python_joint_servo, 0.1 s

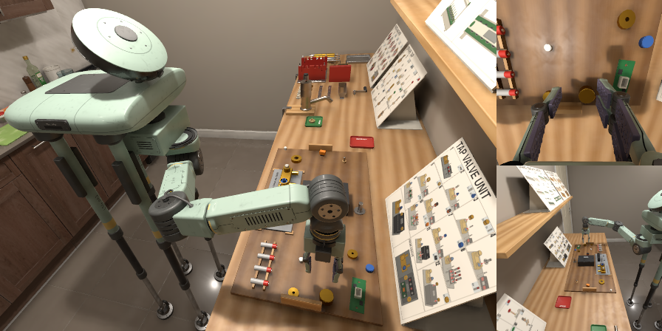R joints 71 103 -79 78 -78 103 -80, 722 -293 97, -1 2 -100, 100 -1 -1, 52. Torso joints 610. Base. Camera 723 -694 727, -28 75 -60, 96 26 -12
arm.servo_j([1.237, 1.796, -1.383, 1.354, -1.369, 1.802, -1.397])
arm.gripper.move(0.052)
torso.move(0.610)
base.move(0.000, 0.000, 0.000)

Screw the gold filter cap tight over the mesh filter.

arm.servo_j([1.223, 1.756, -1.428, 1.292, -1.428, 1.755, -1.466])
